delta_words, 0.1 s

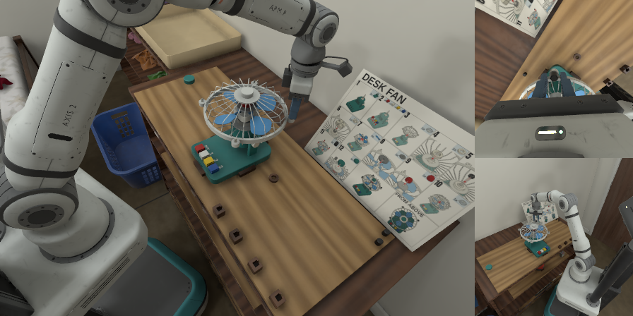R 166 460 538, 0 100 -1, -23 -1 -97, 26. Base. Camera 674, 2 78 63, 100 -3 0

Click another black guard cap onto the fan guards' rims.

R right 1 up 21 near 2 open 3 B500500500
